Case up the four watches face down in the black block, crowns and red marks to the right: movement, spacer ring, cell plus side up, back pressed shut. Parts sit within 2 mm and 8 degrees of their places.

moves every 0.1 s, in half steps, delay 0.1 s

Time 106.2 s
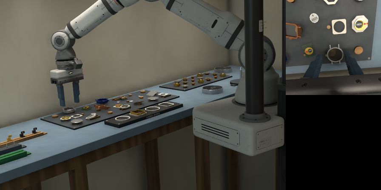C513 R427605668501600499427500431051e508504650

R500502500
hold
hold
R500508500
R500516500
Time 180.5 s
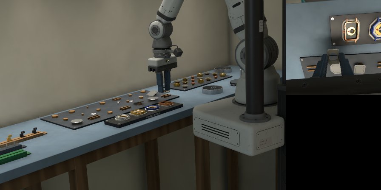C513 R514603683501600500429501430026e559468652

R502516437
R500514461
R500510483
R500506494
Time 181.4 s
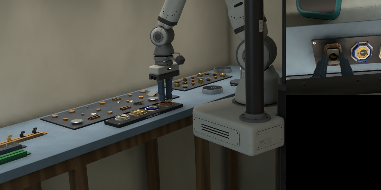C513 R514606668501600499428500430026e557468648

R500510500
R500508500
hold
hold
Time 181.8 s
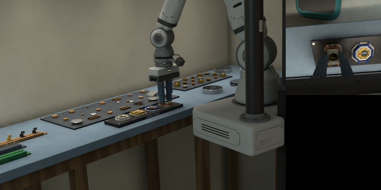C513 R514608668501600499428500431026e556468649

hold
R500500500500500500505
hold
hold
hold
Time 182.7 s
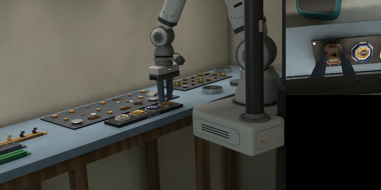C513 R514606668501600499428500431031e557468648

R475478546500534500485
R459486573500558500500
R448494594502574499500
R444498602502580499500
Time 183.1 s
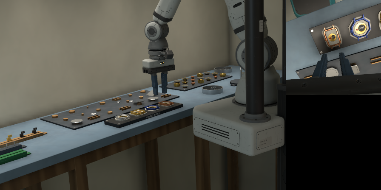C513 R508602679500600499410500456022e557468650

R444502600500580500500
R444506600500580500500
R446514595500574500500
R451520587503568501500
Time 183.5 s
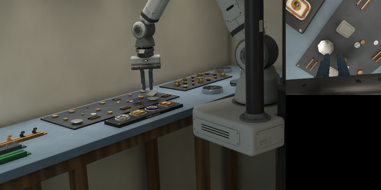C513 R497603700501600499401501511016e548475662

R463526567503554501500
R475526546503536501500
R486522525500520500500
R495512508
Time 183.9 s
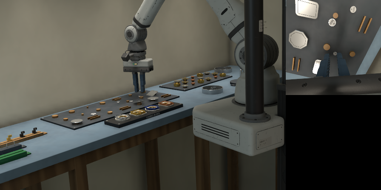C513 R490608713501600499410501544016e541482671

R500506500
hold
hold
hold
R500506500
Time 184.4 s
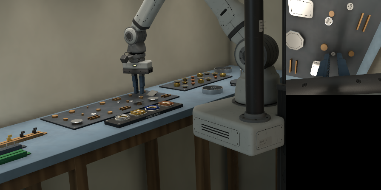C513 R490610713501600499411501545016e539484673

R500512500
R500514500501500502500
R499510498
R501506497
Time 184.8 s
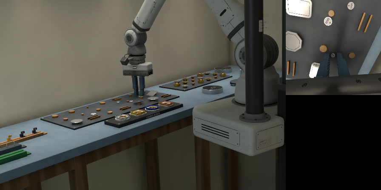C513 R490612713500600499411500545016e539484673

R500504500
hold
hold
R500498500500500500493
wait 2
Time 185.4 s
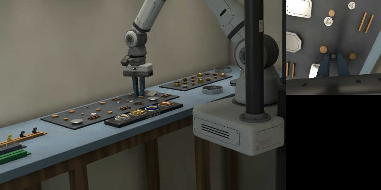C513 R490613713500600499411500545016e538485674

hold
hold
hold
R500484500
R501468497
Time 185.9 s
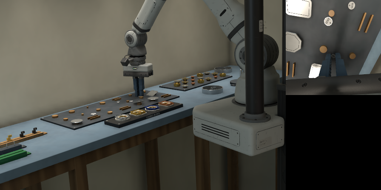C513 R490612713500600499411500545009e538485674

R508454486500502500500
R518452468500506500500
R533464440500512500500
R549480413500518500500
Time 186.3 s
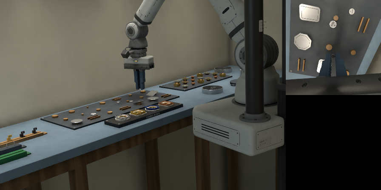C513 R492603709500600500412500548009e543480669

R556494400499522498500
R557498397499522498500
R556504400500522500500
R555506402500522500500
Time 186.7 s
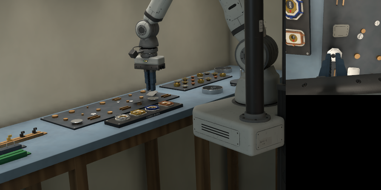C513 R503602689501600500420500560009e551472658

R552512410498520501500
R543516422497518499500
R532520443497512499500
R519518465500508500500
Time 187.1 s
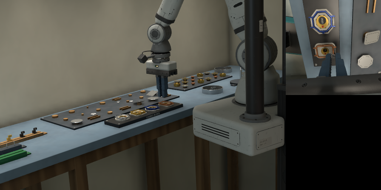C513 R513605671501600500429501571009e557468649

R509512484
R502506495
hold
hold
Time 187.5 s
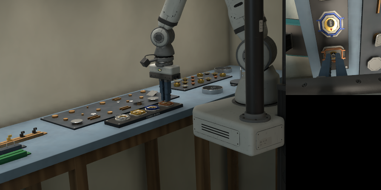C513 R514607668500600500431500572009e557468648

hold
R500504500
R500510500
R500510500
R501508502
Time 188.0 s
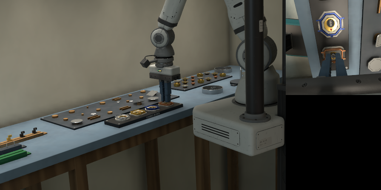C513 R514608668501600500431500572009e556468648

hold
R500502500
hold
hold
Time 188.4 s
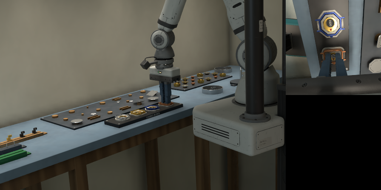C513 R514609668501600500431500572009e555469649

hold
R500500500500500500505
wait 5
R500496500
R499494498
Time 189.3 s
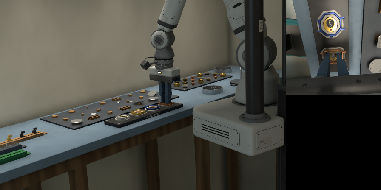C513 R514609668501600500431500572014e555469649

R499494498
hold
hold
R500500500500500500486
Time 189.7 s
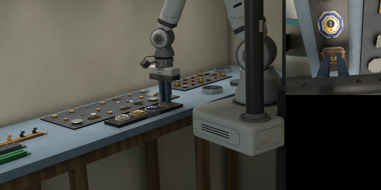C513 R514608668501600500431500572014e556468648

hold
hold
hold
hold
hold
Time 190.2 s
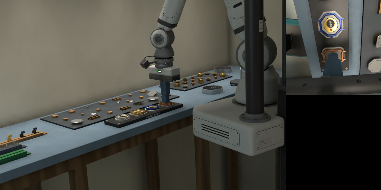C513 R514608668501600500431500572000e556468648

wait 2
R500502500
R500506500
R500508500
R498506501
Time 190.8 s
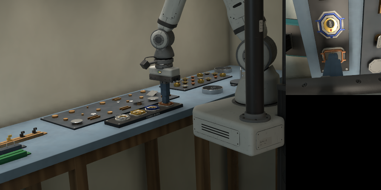C513 R514609668501600500431500572000e555469649

R498506501
hold
hold
R500490500
R496476501
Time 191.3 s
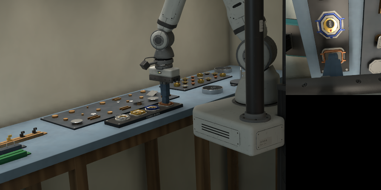C513 R514609668501600500431500572000e554469649

R486466509500502500500
R472468523500506500522
R444478549500514500500
R419488569500520500500
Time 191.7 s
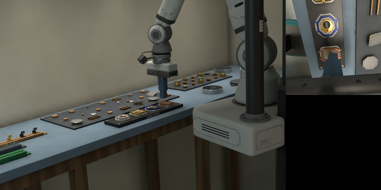C513 R511604670501600500432500574000e558468648

R404500581500522500500
R406508580500522500500
R414518573500520500500
R425524562501518502500
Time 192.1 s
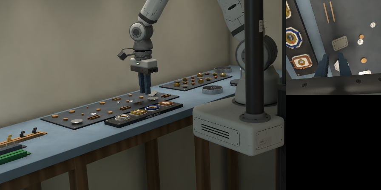C513 R494603685501600499444501583022e546474656

R447530546501514502500
R468528527
R485518512502504499500
R494508502
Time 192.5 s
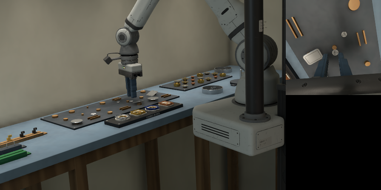C513 R482609695501600499452501588022e536481664

R500502500501500502500
R502500499
hold
hold
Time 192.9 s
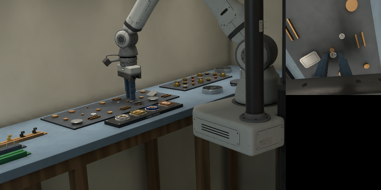C513 R482610696501600500453500588022e535482664

R500506500
R500512500
R500514500
R500510500
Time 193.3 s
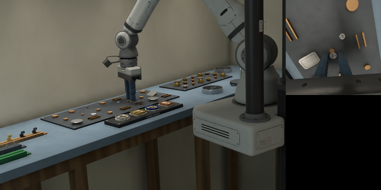C513 R482612696500600500453500588022e535483664

R502506499499500498500
R502504499
hold
hold
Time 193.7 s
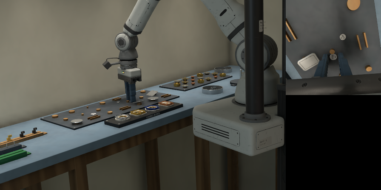C513 R482613696501600499453501588022e534484665

R500500500500500500492
hold
hold
hold
hold
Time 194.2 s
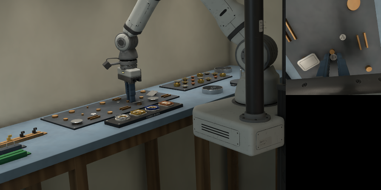C513 R482613696501600499453501588015e534484665

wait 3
R500484500
R501468497
R507452485
R518450463
R533462430
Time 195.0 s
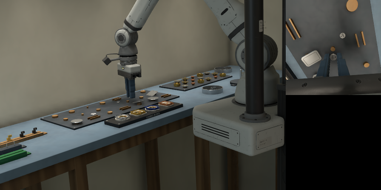C513 R482608695501600499453501588015e537481663

R550480400
R557496384
R557504384
R552510395
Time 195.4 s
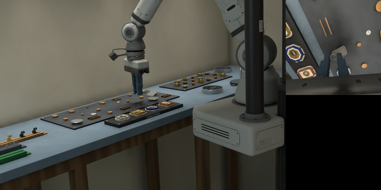C513 R491602677501600500453500588015e546473652

R545514410
R533516434498500501500
R519516459
R510512481
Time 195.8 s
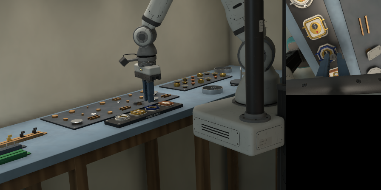C513 R500605658501600500452500588015e551469644

hold
R500502500
hold
hold
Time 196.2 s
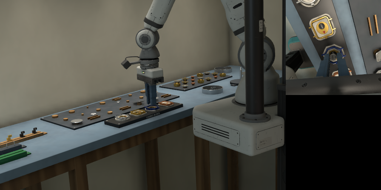C513 R501606656501600500453501588015e550470643

hold
R500504500
R500508500
R500510500
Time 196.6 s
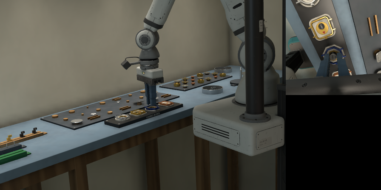C513 R501607656501600499453501588015e550470643

R500506500
R500504500
hold
hold
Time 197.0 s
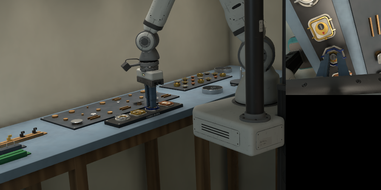C513 R501608656501600499453501588015e548470644

R500500500
hold
hold
R500500500500500500505
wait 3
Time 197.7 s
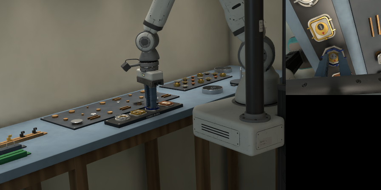C513 R501609656501600499453501588020e548470644

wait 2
R503498501
hold
R503498501
hold
R500500500501500502480
hold
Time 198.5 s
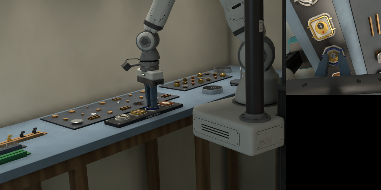C513 R501608656501600499453501588020e549470644

hold
hold
hold
hold
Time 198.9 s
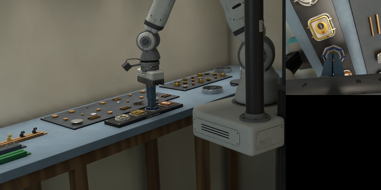C513 R501608656500600500453500588000e549470644

hold
R500502500
R502504499
R502506499
R500506500
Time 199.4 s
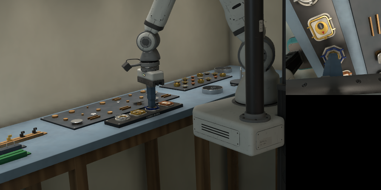C513 R501609656500600500453500588000e549470644

R500506500
R500506500
hold
hold
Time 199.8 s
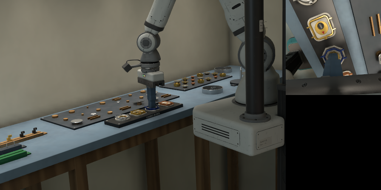C513 R501609656500600500453500588000e548471644

R500490500
R499476503500498500500
R493466509500490500500
R486468518500476500518
R471478537501452497500
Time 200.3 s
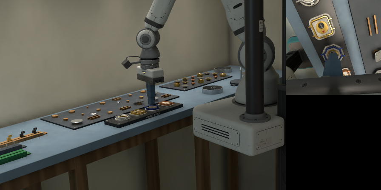C513 R501605657500600500450500587000e551469643

R458488552502432499500
R450496560500422500500
R450498560500420500500
R450498561500418500500
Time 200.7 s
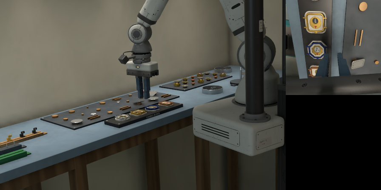C513 R493602666500600500419500558018e548471647

R450500561502418499500
R449500562502418499500
R450500560500418500500
R450504560500418500500
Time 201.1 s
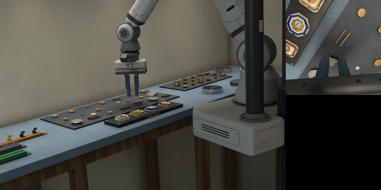C513 R483602679501600500400501505018e541475653

R452510561500420500500
R455518556500428500500
R462524546500438500500
R472528532502454499500
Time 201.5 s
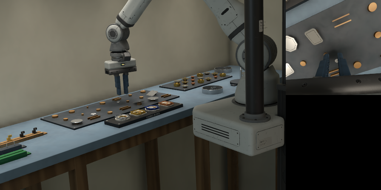C513 R473604691501600499413500451018e534482660

R482528520502470499500
R491520510501486502500
hold
R500502500
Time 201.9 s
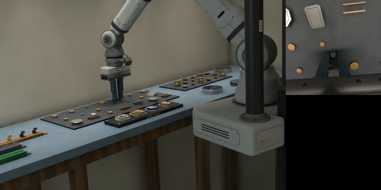C513 R469610696501600499427500432018e529487664

R502500499
hold
hold
R500506500
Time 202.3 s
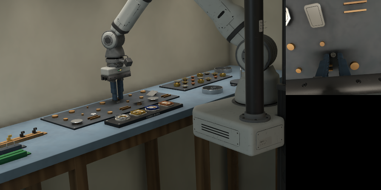C513 R469610696501600500427500432018e529487664

R500512500
R500514500
R502510499
R502508499
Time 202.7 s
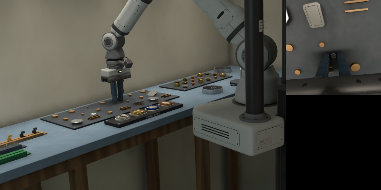C513 R469612696501600499427500432018e528488665

R500504500
hold
R500500500500500500492
hold
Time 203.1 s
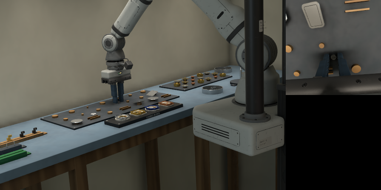C513 R469613696501600499427500432018e527489665

hold
hold
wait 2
R500484500
R501468497
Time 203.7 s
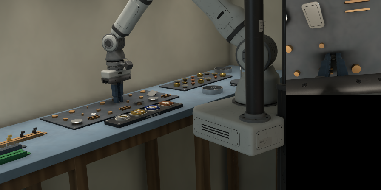C513 R469613696501600499427500432012e527489665

R506452483
R514450463
R525462431
R537478400
